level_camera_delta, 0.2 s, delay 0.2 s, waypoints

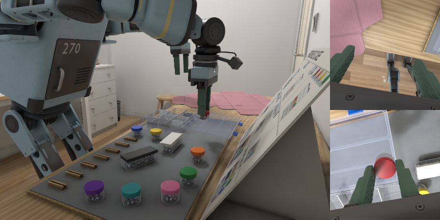R 111 167 631, 0 100 0, -43 0 -91, 32. L 74 96 1018, 5 100 -2, -44 0 -90, 90. Base. Camera 265, 0 26 97, 100 0 0

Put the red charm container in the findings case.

R496499556500499500490 L500500499500500500500 B500500500
